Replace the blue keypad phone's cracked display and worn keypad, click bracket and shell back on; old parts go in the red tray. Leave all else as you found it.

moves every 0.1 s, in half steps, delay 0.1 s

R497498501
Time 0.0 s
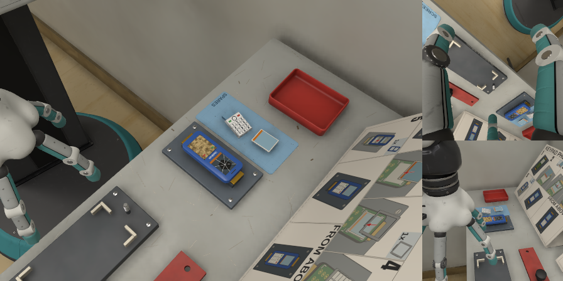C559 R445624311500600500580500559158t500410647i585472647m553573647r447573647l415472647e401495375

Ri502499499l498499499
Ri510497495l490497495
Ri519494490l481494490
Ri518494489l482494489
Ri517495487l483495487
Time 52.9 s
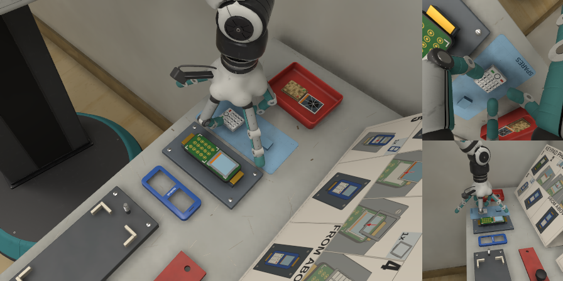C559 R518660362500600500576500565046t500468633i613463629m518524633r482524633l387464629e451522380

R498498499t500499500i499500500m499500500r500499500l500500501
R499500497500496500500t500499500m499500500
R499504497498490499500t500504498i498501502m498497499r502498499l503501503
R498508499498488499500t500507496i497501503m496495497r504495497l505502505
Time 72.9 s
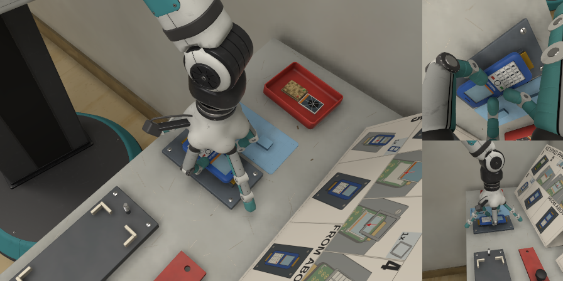C559 R509658338500600500566500575032t500476629i607465634m514518629r486520629l391465632e446521369

R493508501t500498504i497501502m500502504r499500504l503501503
R493494501t500488512i503499497m506511511r494507508l498499498
R496480500t500476516i505498496m512518514r485519515l493498494
R497470501t500471515i513496489m515521514r483523515l493498494
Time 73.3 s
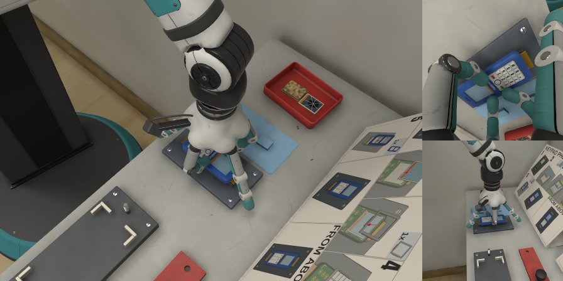C559 R509657338500600500566500575032t500476632i601467639m514519631r486519632l394465635e445521369

R495456504t500473509i511496490m513518508l492497492
R496436511t500489503i506498494m508511505l496499496
R494424522m504505502r498503501l496499497
R494422536t500502499
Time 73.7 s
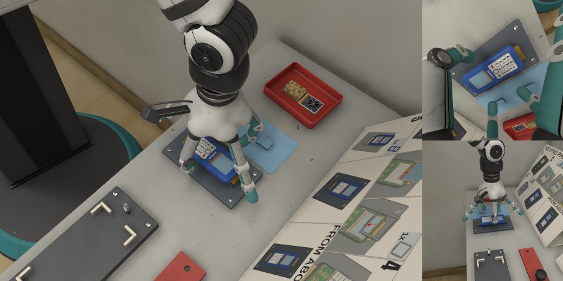C559 R509648339500600500566500575089t500446647i612464630m530542646r470541646l390464632e441516372

R495432538t500501499l497499497
R496450532
R495470520
hold
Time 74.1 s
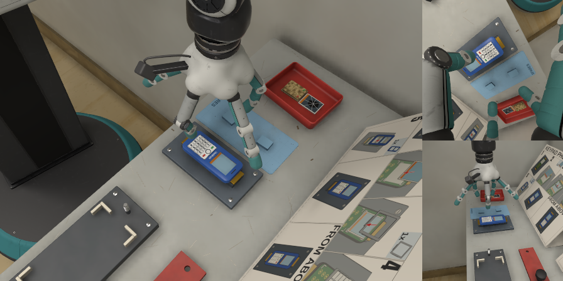C559 R508633347500600500566500575090t500447646i612464629m531543647r469542647l387463629e434507378

R496496503
hold
hold
hold
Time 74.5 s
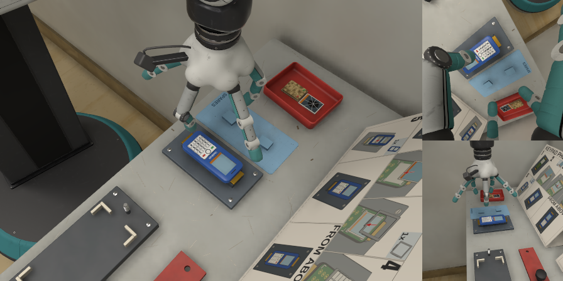C559 R508632348500600500566500575090t500447646i612464629m531543647r469542647l387463629e433507379

hold
hold
hold
hold
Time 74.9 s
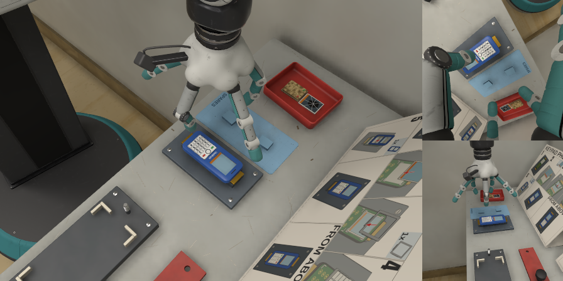C559 R508632348500600500566500575090t500447646i612464629m531543647r469542647l387463629e433507379

hold
hold
hold
hold
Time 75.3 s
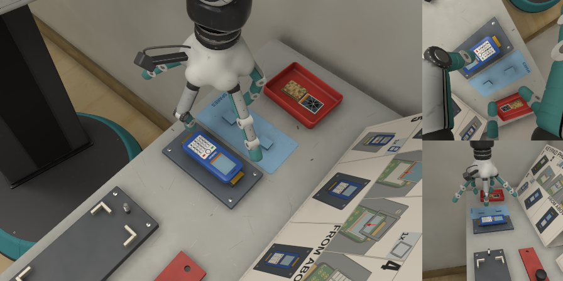C559 R508632348500600500566500575090t500447646i612464629m531543647r469542647l387463629e433507379

done
